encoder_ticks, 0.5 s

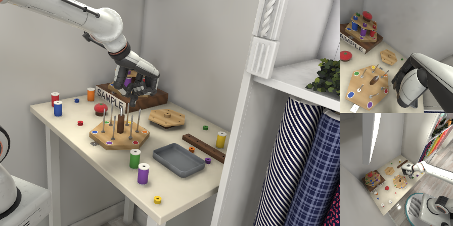R joints 24 -16 126 -11 38 -8, 502 -174 159, 1 0 -100, 91 -42 1, 0, tips 30 62 114, 25 67 176, 9 62 105, -14 57 94, -32 55 85. Torso joints 422. Camera -412 -619 587, 86 30 -41, 37 -92 12
2318,1867,3482,1923,2477,1959,0,30,62,114,25,67,176,9,62,105,-14,57,94,-32,55,85,422

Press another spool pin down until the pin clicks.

2334,1869,3513,1951,2439,1941,0,31,62,114,24,69,177,9,62,105,-14,57,94,-32,55,85,422
